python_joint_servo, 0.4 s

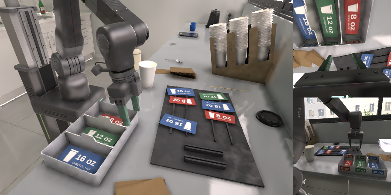R joints 25 26 89 5 55 -25, 479 -249 117, 19 -1 -98, 5 100 0, 66. Torso joints 450. Base. Camera 630 -626 448, -22 80 -55, 96 29 4
arm.servo_j([0.433, 0.451, 1.557, 0.084, 0.959, -0.430])
arm.gripper.move(0.066)
torso.move(0.450)
base.move(0.000, 0.000, 0.000)

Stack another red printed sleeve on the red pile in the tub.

arm.servo_j([0.255, 0.566, 1.404, 0.038, 1.026, -0.242])
arm.gripper.move(0.063)
